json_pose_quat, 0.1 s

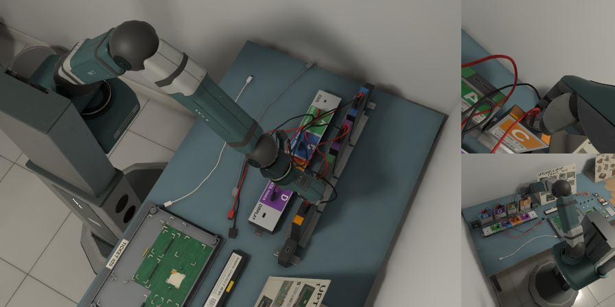R 101 -632 176, 2 -3 -100, 2 -100 3, 0, tips 15 37 124, 16 54 125, 6 45 63. Base. Camera -376 -782 1431, 35 28 -89, 49 -87 -7
{"arm": {"position": [0.101, -0.632, 0.176], "rotation": [0.017, 1.000, 0.009, 0.009], "gripper": 0.000, "thumb": [0.015, 0.037, 0.124], "index": [0.016, 0.054, 0.125], "middle": [0.006, 0.045, 0.063]}, "base": [0.000, 0.000, 0.000]}

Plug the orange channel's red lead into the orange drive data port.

{"arm": {"position": [0.101, -0.631, 0.178], "rotation": [0.017, 1.000, 0.009, 0.008], "thumb": [0.018, 0.051, 0.119], "index": [0.018, 0.040, 0.119]}}
